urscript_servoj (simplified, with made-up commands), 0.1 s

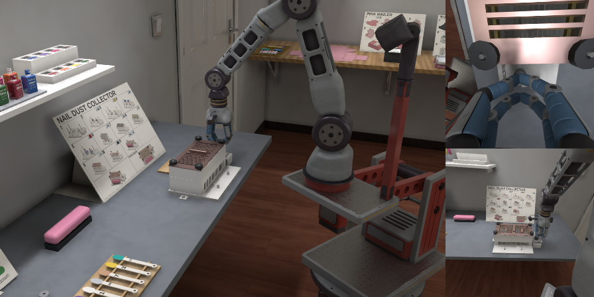R joints 54 13 128 0 41 2, 546 -320 847, -1 2 -100, 56 -83 -3, 0, tips 18 -5 146, 18 4 146, -18 5 145, -18 -5 145. Torso joints 276. Base. Camera 1489 954 1530, -55 -73 -40, -80 60 0
servoj([0.9500, 0.2184, 2.2331, 0.0039, 0.7185, 0.0280])
rq_move(255)
set_thumb([0.018, -0.005, 0.146])
set_index([0.018, 0.004, 0.146])
set_middle([-0.018, 0.005, 0.145])
set_ring([-0.018, -0.005, 0.145])
set_torso([0.276])
set_base([0.000, 0.000, 0.0000])

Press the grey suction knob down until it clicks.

servoj([0.9413, 0.2163, 2.2328, -0.0194, 0.7221, 0.0580])
set_thumb([0.018, 0.023, 0.128])
set_index([0.018, -0.034, 0.117])
set_middle([-0.018, -0.030, 0.120])
set_ring([-0.018, 0.030, 0.120])
set_base([0.000, 0.000, -0.0001])
